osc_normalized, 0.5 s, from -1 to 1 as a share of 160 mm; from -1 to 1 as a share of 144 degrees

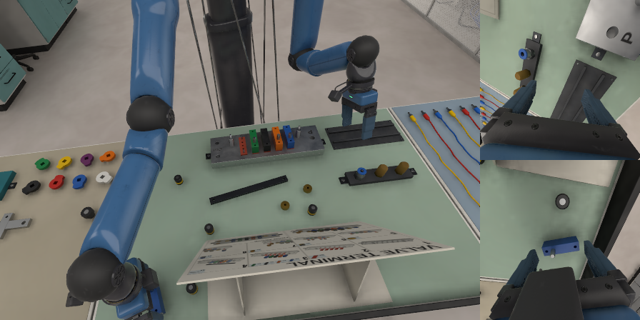R 642 -474 50, 0 0 -100, 100 8 0, 92. L 426 215 89, 34 0 -94, -94 9 -34, 88. Base. Camera 807 -270 659, -58 16 -80, 35 93 -7

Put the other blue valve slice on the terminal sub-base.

[0.002, -0.001, -0.133, 0.000, 0.000, 0.000, -0.95, 0.000, 0.000, 0.000, 0.000, 0.000, 0.000, -0.88, 0.000, 0.000, 0.000]
